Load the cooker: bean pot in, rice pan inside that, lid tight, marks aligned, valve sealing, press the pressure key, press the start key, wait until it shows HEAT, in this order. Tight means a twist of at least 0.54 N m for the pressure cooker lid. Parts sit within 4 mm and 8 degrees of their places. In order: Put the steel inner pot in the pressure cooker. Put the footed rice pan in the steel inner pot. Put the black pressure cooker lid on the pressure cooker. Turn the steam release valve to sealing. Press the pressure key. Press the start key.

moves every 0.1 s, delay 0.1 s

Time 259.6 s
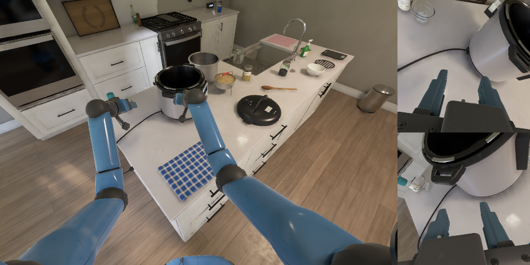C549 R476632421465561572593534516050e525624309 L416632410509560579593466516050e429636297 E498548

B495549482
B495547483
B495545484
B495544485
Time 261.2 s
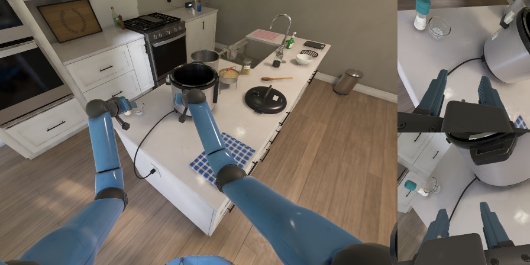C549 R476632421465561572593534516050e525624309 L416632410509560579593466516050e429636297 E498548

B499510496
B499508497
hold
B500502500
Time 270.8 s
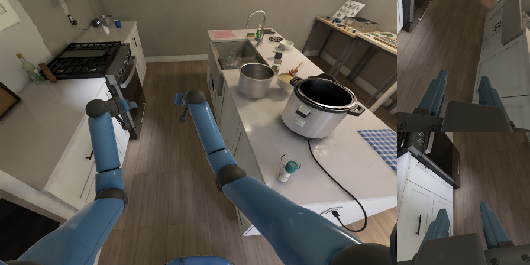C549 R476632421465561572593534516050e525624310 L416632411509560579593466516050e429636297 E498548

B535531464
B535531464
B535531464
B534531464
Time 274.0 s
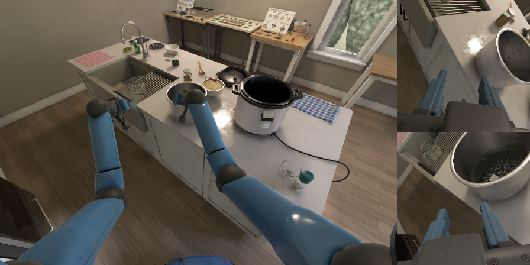C549 R476632421465561572593534516050e525624309 L416632410509560579593466516050e429636297 E498548

B518517481
B517515483
B515514484
B514513485
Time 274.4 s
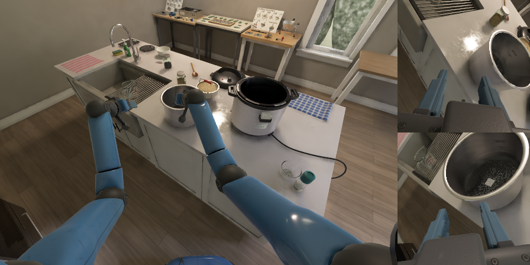C549 R476632421465561572593534516050e525624309 L416632410509560579593466516050e429636297 E498548

B513512486
B512511488
B510510489
B509509490
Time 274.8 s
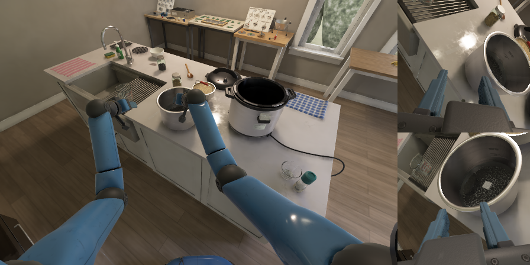C549 R476632421465561572593534516050e525624309 L416632410509560579593466516050e429636297 E498548

B508508492
B507506493
B505505494
B504504496
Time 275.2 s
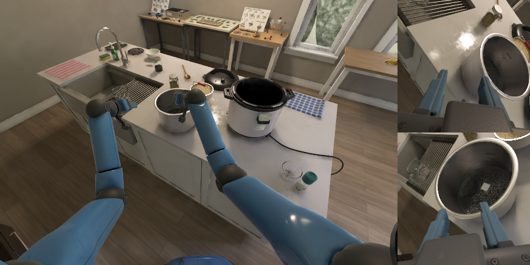C549 R476632421465561572593534516050e525624309 L416632410509560579593466516050e429636297 E498548

B503503497
hold
hold
hold
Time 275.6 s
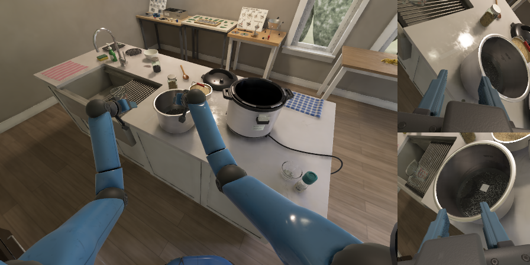C549 R476632421465561572593534516050e525624309 L416632410509560579593466516050e429636297 E498548

hold
hold
hold
hold
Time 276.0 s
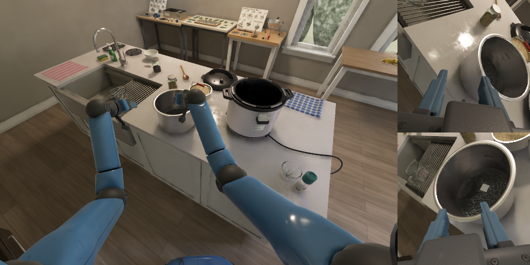C549 R476632421465561572593534516050e525624309 L416632410509560579593466516050e429636297 E498548

B503498500
B508495500
B513492500
B518489500
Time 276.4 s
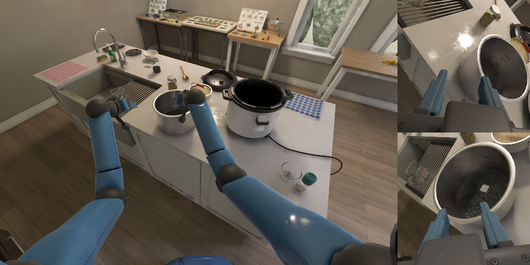C548 R476631421465560572593534516050e525624310 L416632411509560579593466516050e429636297 E498548

B523487500
B527485501
B528484501
B528483500
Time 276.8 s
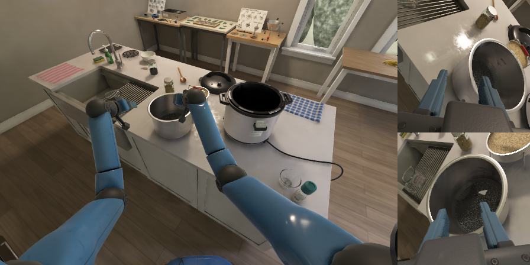C549 R476632421465561572593534516050e524624307 L416632410509560579593466516050e428636295 E498548

B526484500
B524486500
B520488500
B516490500
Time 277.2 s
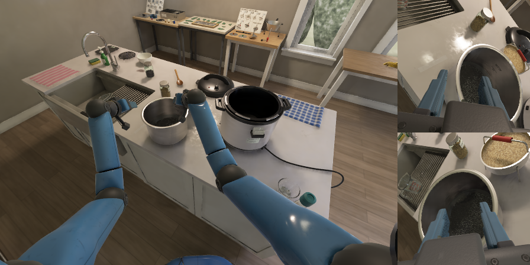C549 R476632421465561571593535516050e524624308 L416632410509560579593466516050e428636295 E498548

B511494501
B505497500
hold
hold
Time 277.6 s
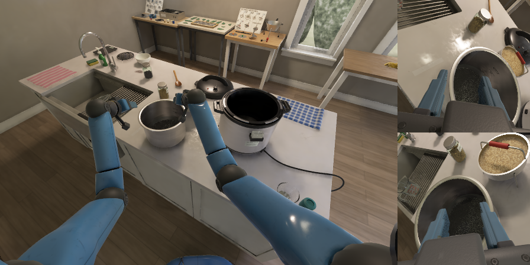C549 R476632420465561571593534516050e525624308 L416632410509561579593466516050e428636296 E498548

hold
hold
hold
hold
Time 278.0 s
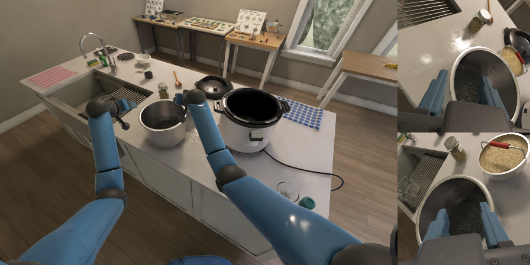C549 R476632421465560572593534516050e525624310 L416632411509560579593466516050e429636297 E498548

hold
hold
hold
R501503503 L501503502
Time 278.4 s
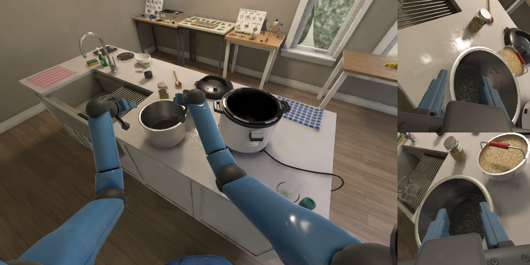C549 R476632421465561572593534516050e525624309 L416632410509560579593466516050e429636297 E498548

R502508508501499500500 L502508508501500501500
R503516516501499499500 L503514516501500502500
R504522522501499498500 L504520521
R505523524500500499500 L504523523
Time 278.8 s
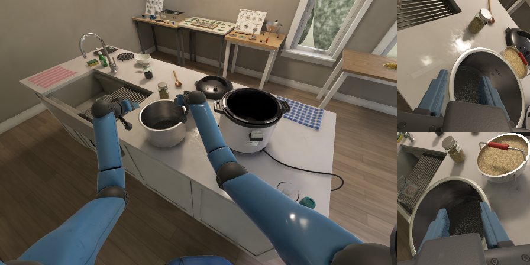C549 R477637426465560572593533517050e526622311 L417637415508560580593467515050e429635298 E498548

R505522521 L504523521
R504515514499501501500 L504516515500500499500
R502508507499501502500 L503509508499500498500
R501502502 L501503503
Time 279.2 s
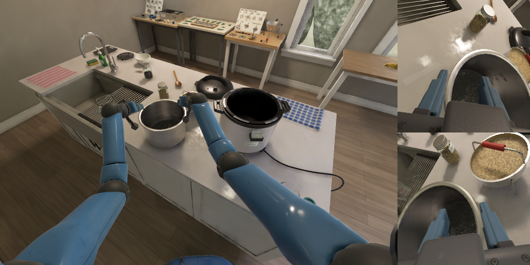C549 R479646434465561571593534516050e526615316 L418645423509560579593466516050e430632301 E498548

hold
hold
hold
R499504500 L500504500
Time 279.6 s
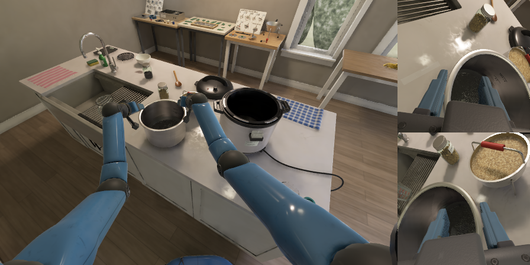C549 R479646434465561571592535516050e526614317 L419646424509561579593466516050e430632303 E498548

R499509500 L500509500
R499515501 L500515500
R498521501 L500520501
R498522500 L500522501
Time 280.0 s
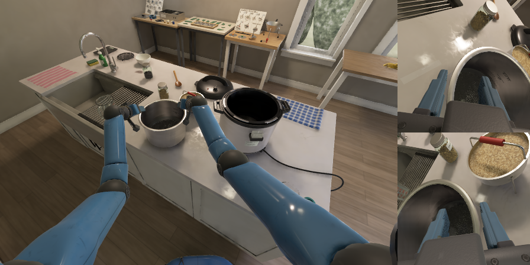C549 R479651435465561571592535516050e526614317 L419651424509561579593466516050e430632302 E498548

R498521499 L501520501
R498515499 L502515500
R498509500 L502509499
L501504499
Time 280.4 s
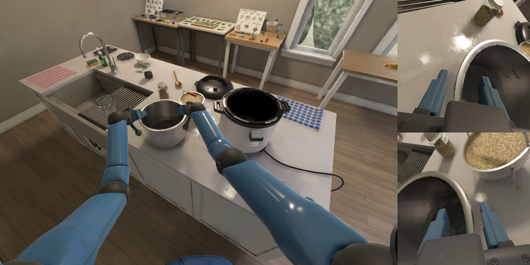C549 R478659434465561571592535516050e525612318 L419659424509561579593466516050e431633301 E498548

hold
R501500499
R501500499500500500460 L500499500500500500460
R500500499500500500460 L500500500500500500460
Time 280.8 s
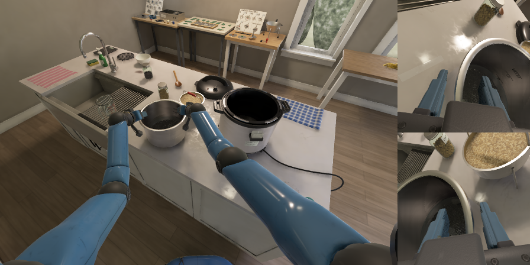C549 R478660435465561571592535516050e525612318 L419660425509561579593466516050e431633301 E498548

R500500500500500500460 L500500500500500500460
hold
R500499500500500500466 L500499499500500500463
hold
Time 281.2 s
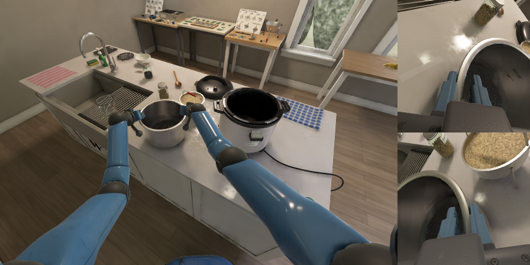C549 R478660435465561571593534516019e525612318 L418660424509561579593466516018e431633300 E498548

hold
hold
L503498500501501500500
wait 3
R496498498
R495496498 L504496500
R493492498 L506492500
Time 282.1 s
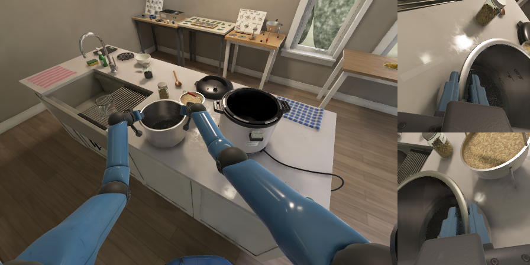C549 R478660435466561571593534515018e525612318 L418660424508561579593466517018e431633300 E498548

R492485498 L507485500
R491475497 L509475501
R491463496 L510463500
R493454494503499501500 L512454498
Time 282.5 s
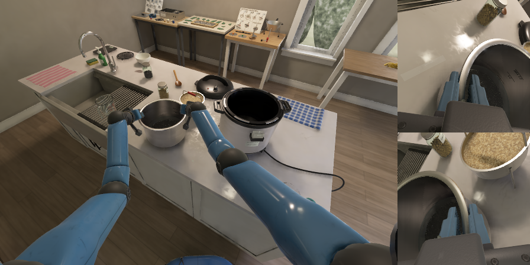C549 R479658433467563570593534514019e526613316 L419658423507563578592467518018e431633299 E498548

R495449493 L515450497
R499446492502500501500 L518447498503504500500
R502445492502500501500 L521445499
R504445492502500502500 L524445500503504499500
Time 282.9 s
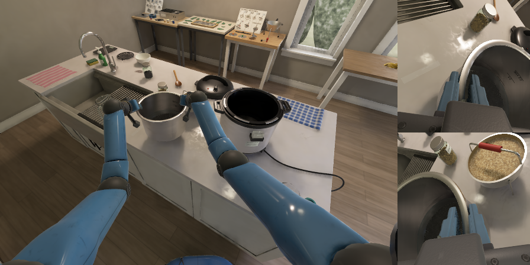C549 R481642433468563571593533513019e526614316 L420642423508563577593467518018e431630303 E498548

R506445492502500502500 L526445499504505499500
R509444491503501501500 L528445498
R511444490503501501500 L531444497503505500500
R514446489502501502500 L533445497503506500500
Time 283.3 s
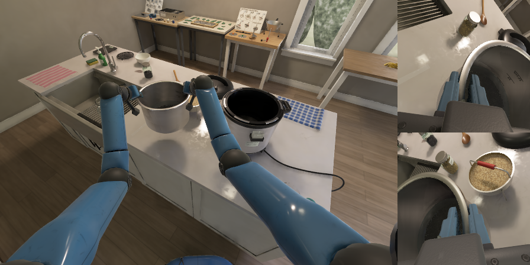C549 R487623431470562572594533510019e528614316 L427623423510563577593466515018e433625307 E498548

R516448489502501502500 L536447497
R519450490 L539450497504505499500
R521452490502501501500 L541453498503506499500
R524455489502501501500 L544455498503506499500
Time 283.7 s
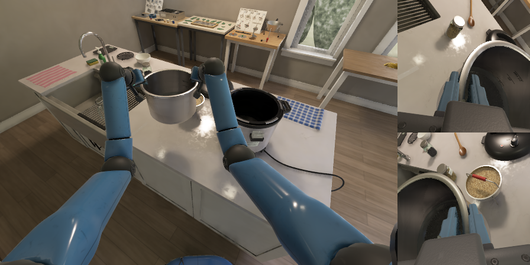C549 R498606429473562573594534507019e532611319 L437606423512563577594467512018e437617314 E498548

R526458489502501501500 L546457497503506499500
R529461489502501501500 L549460496503506499500
R531464489502502501500 L551463496504506499500
R533467489502502501500 L554467496503506499500
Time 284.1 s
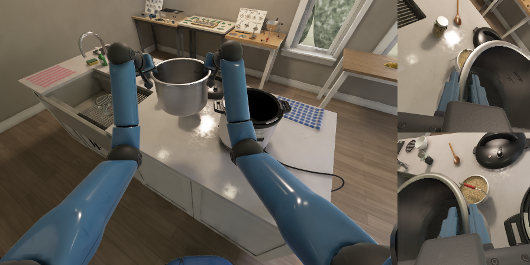C549 R513592427476562574594534502019e538608322 L452592424516563576594467507018e443609319 E498548

R535471490502502501500 L556471497503506499500
R536475490502502501500 L557474497503507499500
R537478490502502501500 L558477497503507499500
R537481490502502501500 L558480496503506499500
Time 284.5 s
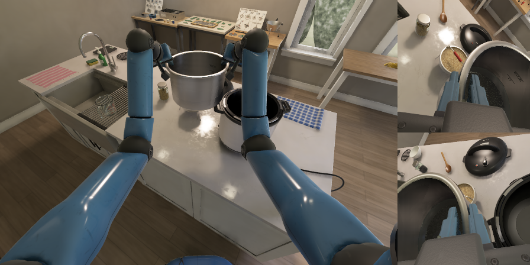C549 R532584424480562576594533497019e547606325 L471584425520562576594467502018e453603322 E498548

R537484490502502501500 L558483495503506499500
R538487490502502501500 L559486495502507498500
R537489490502502501500 L559487496502507498500
R537491491502502500500 L559490496502507498500
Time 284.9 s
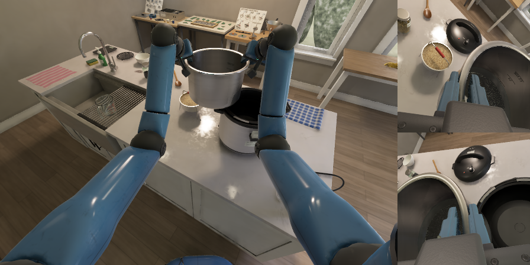C549 R552581422484562577594534492019e557606324 L491582426524562575594467497018e463597323 E498548

R537493491502502500500 L558491495502507499500
R537495491502502501500 L558493495502506499500
R536496492502502501500 L558494495502506498500
R536498492502502500500 L557496494501507498500
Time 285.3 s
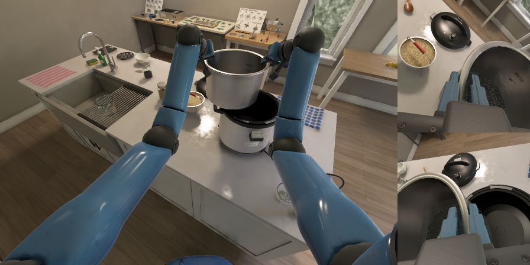C549 R572583420488562578593534487019e568606322 L512583427528562573594468492018e473592322 E498548

R535499492502502500500 L556496494501507498500
R530498492502502500500 L552496494501506498500
R524497493502501500500 L545495493502506498500
R513495495502500500500 L534492492502505498500
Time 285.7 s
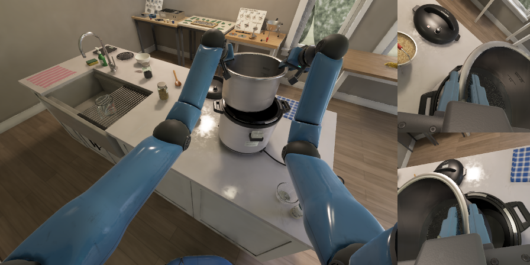C549 R592586418493562578592534481019e577608319 L532587429532562572594467486018e481584320 E498548

R503493496 L523489492
R494490496502499500500 L514487491
hold
R488489497 L508486491
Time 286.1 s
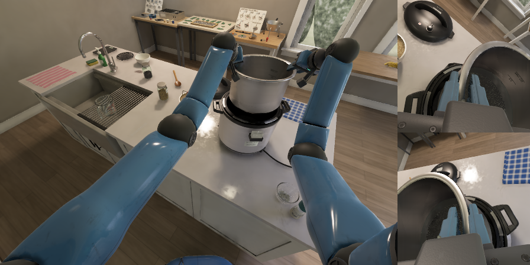C549 R599588417494562578592534480019e581608318 L539589429533562571593468484018e484580320 E498548

hold
hold
R490490497504498500500 L510486491503503498500
R489491496505498500500 L509487489504503498500
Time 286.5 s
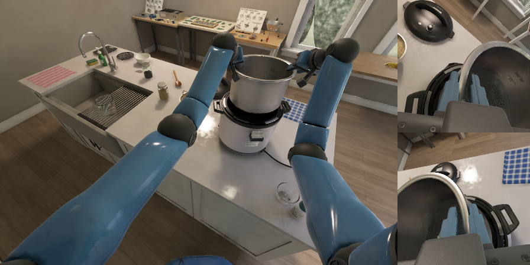C549 R599588417495562578592534479019e581608318 L539589429534562571593468484018e485580320 E498548

R488495495506498500500 L508490488505502498500
R488498494507497500500 L508494487506502498500
R488503495 L508499489
R489509496 L509506490503503498500
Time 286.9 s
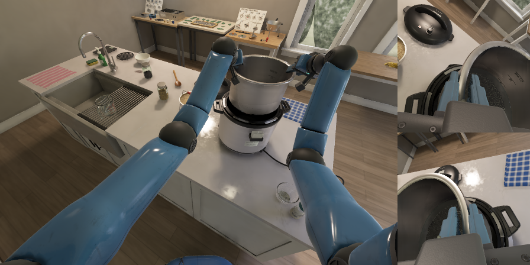C549 R599590416494558581592535482019e580613315 L539590428533558574593469483018e485587318 E498548

R489518497 L509514491
R489524498 L509521492
R489528498 L509526492
R489531497 L509529492
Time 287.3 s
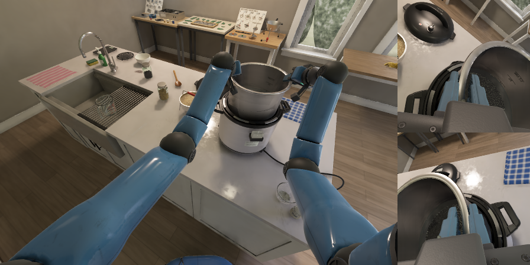C549 R599602416494557582592535482019e579620311 L539601428533557575593469482018e484594316 E498548

R489532497502498501500 L509530491
R489530497 L509528491
R489524497 L509521492
R489516497 L509514492
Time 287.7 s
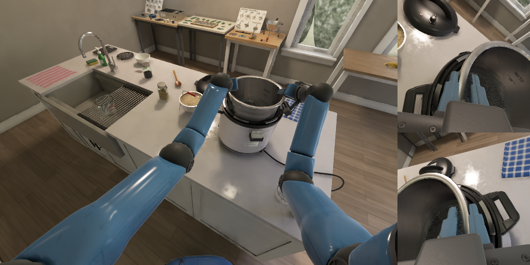C549 R599620416494557582592535482019e576628304 L539619427533557575593469482018e482602313 E498548

R489506498 L509503492
R489498498 L509496492
R489492498 L510489493
hold
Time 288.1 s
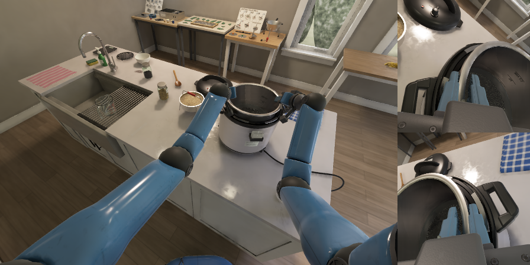C549 R599628415494557582592535482019e575632301 L539628427533558574593469483018e482605312 E498548

hold
hold
R489490499 L510487493
R489491499 L509488494
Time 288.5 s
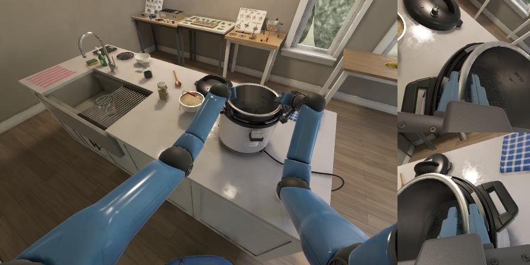C549 R599628415494557582592535482019e575632301 L539628427533558575593469482018e482605312 E498548

R489492500 L510489494
R489492500 L509490494
R489492499
R489490499502498500510 L510488494502503498510
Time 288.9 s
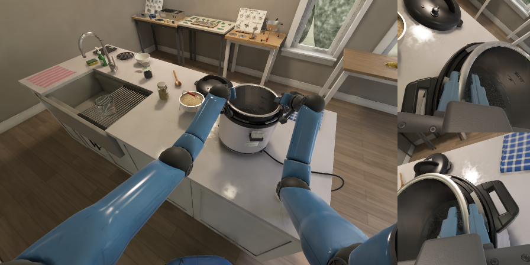C549 R599629416494557582592535482019e575632300 L539629427533558575593469483018e482605312 E498548

R490489499503498500504 L510486494503503498504
hold
R489488498 L510485493
R491488498 L509485493
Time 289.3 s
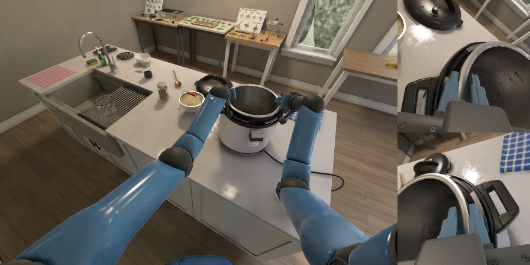C549 R598630416494556582592535483023e574632300 L539630428534557575593468482018e482605312 E498548

R493488498 L506485494
R494488498 L505486495502502498500
R495488498 L504486495
R496488497 L504486495
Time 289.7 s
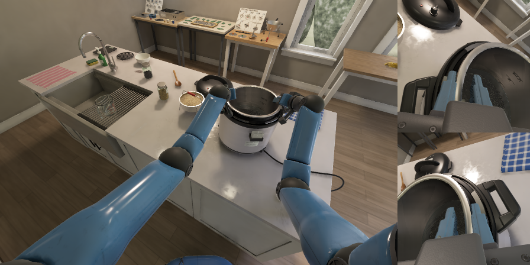C549 R598630416494556582592535483025e575632300 L539630427534557574593469482025e482605312 E498548

R497488497 L503487495
R498488497 L503487495
R497489497 L504488495
R499491496501500500507 L498495496500500500508
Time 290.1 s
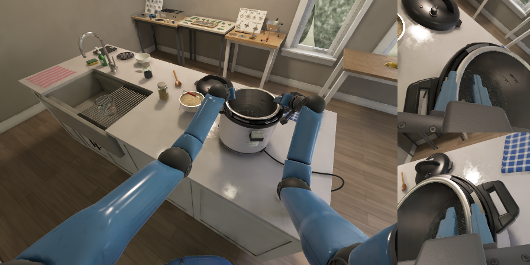C549 R599629416493556583592535484024e575632301 L539627427536556575592467480022e481605312 E498548

R501498498 L495499500
R503500501500500500518 L495500503500500500518
R504501501 L495501503
R505501500 L496500501
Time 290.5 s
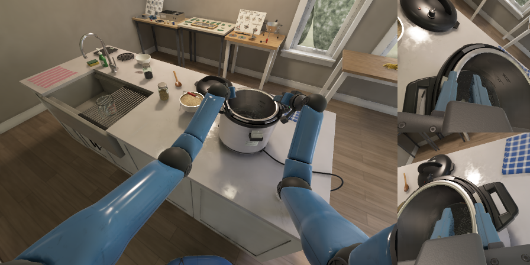C549 R599627417493555583592535485041e576632303 L539626428536556575592467480029e482606314 E498548

hold
hold
R500498498 L500499499
hold
